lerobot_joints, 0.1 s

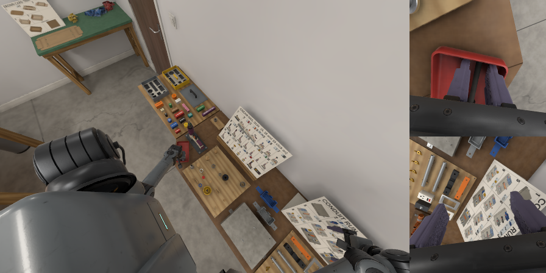R joints 19 10 9 93 16 -114 21, 511 -392 389, 0 0 -100, 74 67 0, 94. L joints -14 -10 37 71 -1 -54 21, 203 376 9, 0 0 -100, -85 53 0, 26. Torso joints 746. Base. Camera 195 48 1054, 24 33 -91, 81 -59 0
{"right_j1.pos": 19.3, "right_j2.pos": 10.2, "right_j3.pos": 9.4, "right_j4.pos": 92.6, "right_j5.pos": 16.3, "right_j6.pos": -114.2, "right_j7.pos": 20.6, "right_grip.pos": 100, "left_j1.pos": -13.5, "left_j2.pos": -9.9, "left_j3.pos": 36.7, "left_j4.pos": 71.1, "left_j5.pos": -0.6, "left_j6.pos": -54.4, "left_j7.pos": 20.9, "left_grip.pos": 27, "t1.pos": 746.1, "forward.pos": 0.0, "left.pos": 0.0, "turn_left.pos": 0.0}

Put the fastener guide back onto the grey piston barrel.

{"right_j1.pos": 19.2, "right_j2.pos": 10.2, "right_j3.pos": 9.4, "right_j4.pos": 92.6, "right_j5.pos": 16.3, "right_j6.pos": -114.2, "right_j7.pos": 20.6, "right_grip.pos": 100, "left_j1.pos": -14.7, "left_j2.pos": -10.8, "left_j3.pos": 36.6, "left_j4.pos": 74.8, "left_j5.pos": -0.6, "left_j6.pos": -56.6, "left_j7.pos": 20.8, "left_grip.pos": 27, "t1.pos": 746.1, "forward.pos": -0.1, "left.pos": 0.1, "turn_left.pos": 0.0}
